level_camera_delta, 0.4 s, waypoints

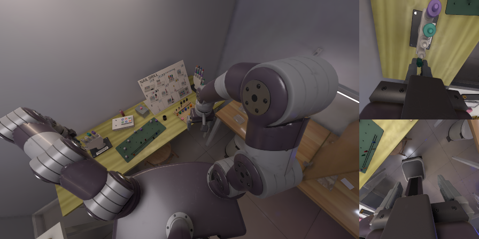R 97 560 322, 0 100 0, 99 0 14, 94. L -612 734 298, 0 100 -1, 62 -1 -78, 15. Base. Camera 1675, 0 84 54, 100 0 0

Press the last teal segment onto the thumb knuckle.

R500500500500500500500 L501513500500500500485 B500500500
